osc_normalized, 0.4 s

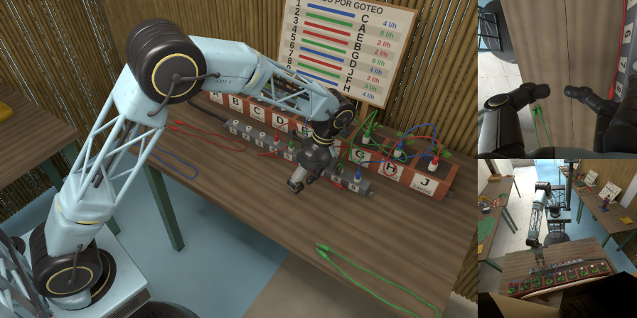R 687 -153 97, -20 9 -98, 98 3 -20, 22, tips 0 -24 158, 30 125 156, 0 21 160, -30 125 157. Base. Camera 120 -594 953, 42 56 -72, 76 -65 -6

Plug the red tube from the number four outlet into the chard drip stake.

[0.018, -0.094, -0.032, 0.015, 0.294, 0.438, 0.70, 0.000, 0.000, 0.000, 0.000, 0.000, 0.000, 0.000, 0.000, 0.000, 0.000, 0.000, 0.000, 0.000, 0.000, 0.000]
